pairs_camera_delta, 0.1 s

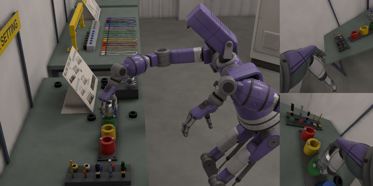R -170 93 2010, 2 87 50, -69 37 -62, 54, tips 13 12 124, 24 81 125, 7 81 125, -10 43 56. L 236 146 1522, 1 86 50, 97 -14 22, 96, tips 15 12 123, 21 -106 124, 4 -106 125, -13 -107 122. Base. Camera 1217, -1 -86 -50

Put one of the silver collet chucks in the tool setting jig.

R: position x=+2 y=+8 z=+5 rotation rx=-0.1 ry=+0.0 rz=+0.1 grip=-15 thumb thumb_x=+6 thumb_y=+46 thumb_z=-14 index index_x=-2 index_y=-24 index_z=-5 middle middle_x=-1 middle_y=-24 middle_z=-7 | L: position x=+1 y=+0 z=+0 rotation rx=+0.0 ry=+0.0 rz=+0.1
